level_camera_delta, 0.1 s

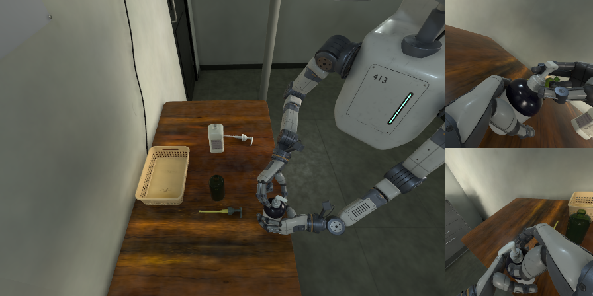R 159 705 351, 23 65 -73, -95 -1 -30, 44, tips 15 17 124, 24 76 126, 6 76 125, -10 40 66, -21 39 60. L 148 785 359, -63 27 73, 76 4 64, 87, tips 16 5 124, 21 -97 125, 4 -97 125, -13 -98 121, -28 -99 105. Camera 1592, -3 76 64, 100 3 0

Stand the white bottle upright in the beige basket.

R500500500500500500490t500505500i500494500m500495500r500500500l499500499 L500500500500500500499t500499500i500500500m500500500r500500500l500500500
